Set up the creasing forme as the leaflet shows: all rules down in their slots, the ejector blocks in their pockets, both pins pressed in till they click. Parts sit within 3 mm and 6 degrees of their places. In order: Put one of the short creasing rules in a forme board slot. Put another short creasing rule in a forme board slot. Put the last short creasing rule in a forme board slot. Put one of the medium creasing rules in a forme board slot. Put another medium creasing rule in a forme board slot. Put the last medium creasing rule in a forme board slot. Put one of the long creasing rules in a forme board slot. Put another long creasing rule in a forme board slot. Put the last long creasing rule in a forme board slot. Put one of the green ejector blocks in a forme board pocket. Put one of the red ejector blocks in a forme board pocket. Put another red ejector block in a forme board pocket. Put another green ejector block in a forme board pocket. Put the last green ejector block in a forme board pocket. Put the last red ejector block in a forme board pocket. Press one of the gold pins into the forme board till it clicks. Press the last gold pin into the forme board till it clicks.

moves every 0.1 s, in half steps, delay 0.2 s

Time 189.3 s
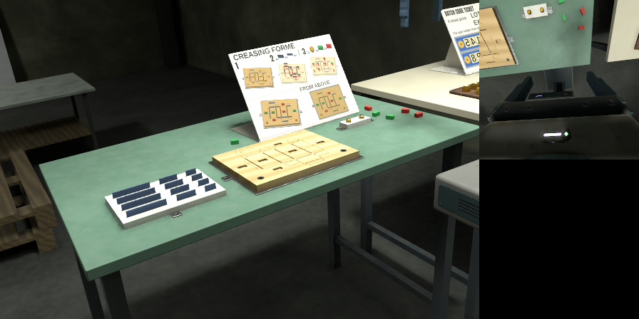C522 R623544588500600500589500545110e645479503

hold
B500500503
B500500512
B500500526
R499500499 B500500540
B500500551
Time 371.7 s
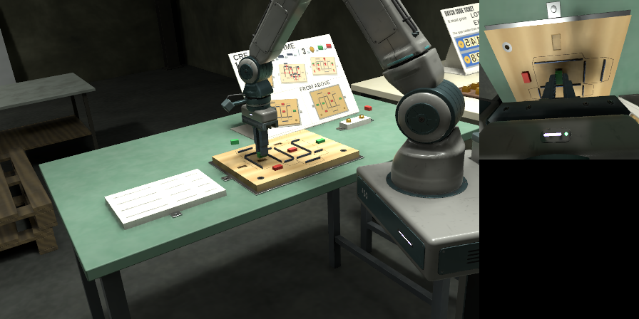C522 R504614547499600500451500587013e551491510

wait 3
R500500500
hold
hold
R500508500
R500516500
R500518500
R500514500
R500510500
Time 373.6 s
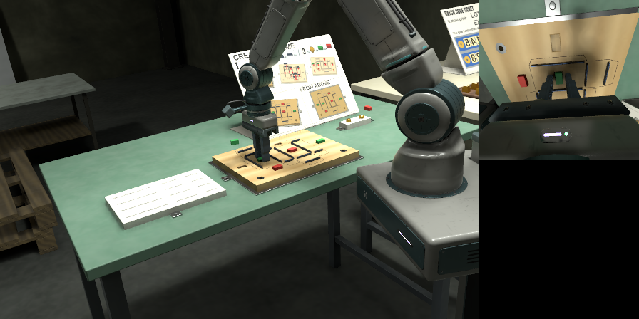C522 R504618547499600500451500587024e548493512

hold
R500484503501502499508
R497470509503504497500
R488464530504508496500
R477468557504514490500
R467476582504516487500
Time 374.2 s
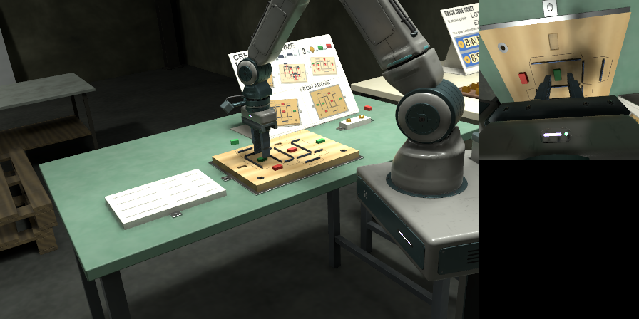C522 R503613550501600502453499588032e549492510

R462486593507516487500
R462494599505516488500
R461498600505516488500
R462504602505516488500
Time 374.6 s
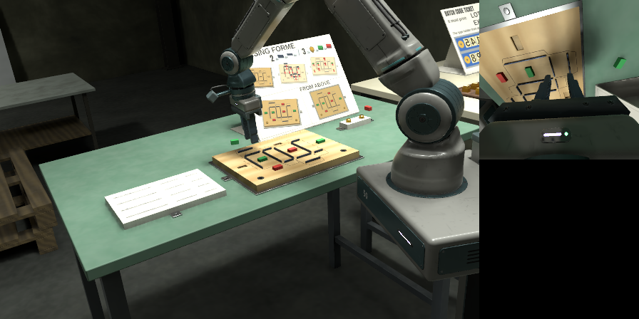C522 R496609569511599504464500593032e540500517

R464510597505516488500
R465516593504514487500
R466522583504514487500
R477528560505516488500
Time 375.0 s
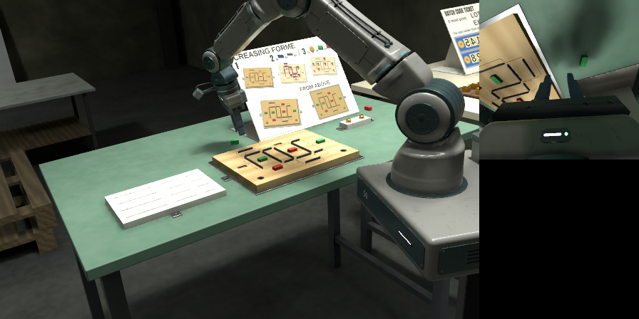C522 R488611590521598505475500597032e529516528

R487528534504516490500
R495518514503508494500
R497508506
hold
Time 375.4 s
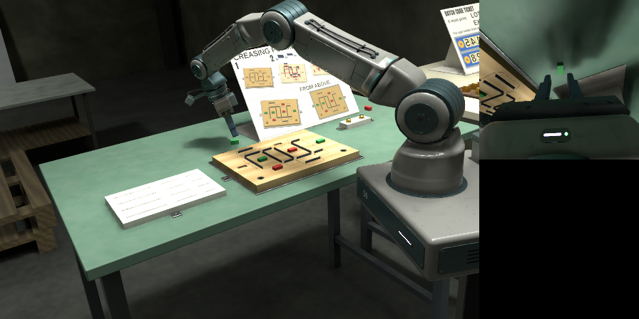C522 R485616599528596505485500599032e523531535

R499500499500500500500
hold
hold
hold
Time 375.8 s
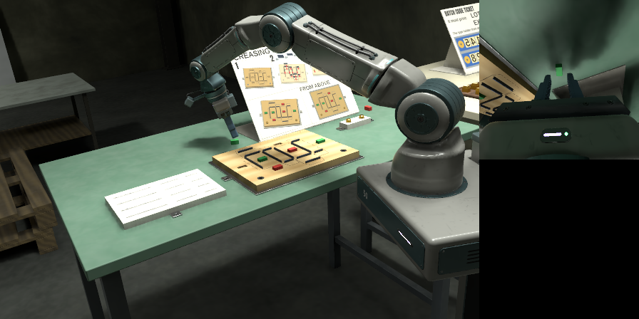C522 R485616599529596505485499599032e523531535

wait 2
R501508501
R503518503
R503522503
R500520500
R500514500
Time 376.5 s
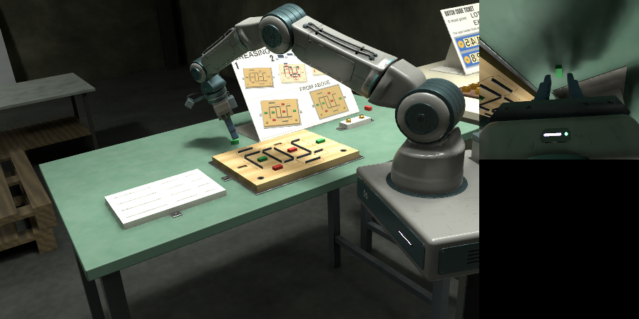C522 R485619599529596505485500599032e523533535

R500508500
hold
R501500499500500500477
hold
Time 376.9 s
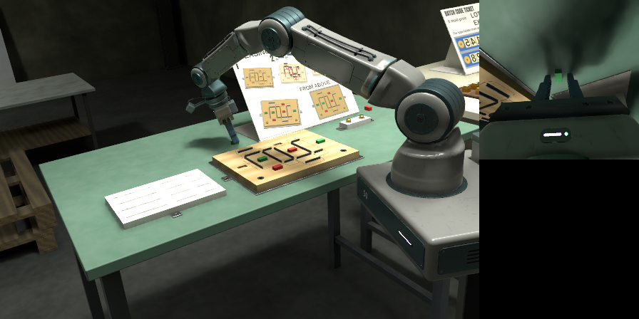C522 R485622600528596505485499599032e522534535

hold
hold
hold
R500500500500500500496
R500500500500500500504
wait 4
R500484500
R500468497500498500500
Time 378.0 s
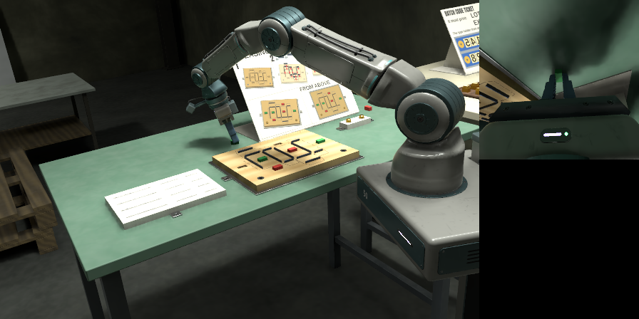C522 R485622599529596505485500599013e522533535

R501452484500494500500
R503448465500490500500
R506454435501488499500
R510466413501486499500
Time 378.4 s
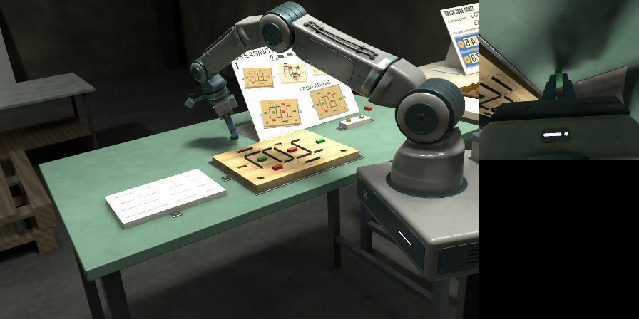C522 R485614597528596506482500598013e524526532

R511476401500486500500
R511482398500486500500
R511490398499486499500
R511496398499486499500
